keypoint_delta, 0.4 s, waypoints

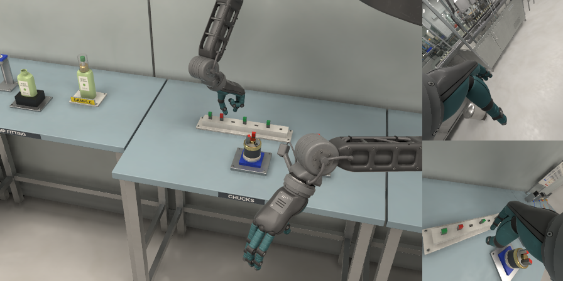R 64 1046 1518, 0 100 1, 90 0 44, 9, tips 15 29 125, 15 65 125, 6 43 74, -10 40 66. L 120 879 779, 0 100 0, 74 0 67, 96, tips 15 12 123, 21 -106 124, 4 -106 125, -13 -107 122. Base. Camera 1171, 0 61 79, 100 0 0

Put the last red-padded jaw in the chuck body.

R478530560500499514497500481t500500500i499499500m500500500r500500500 L500500500 B500500500
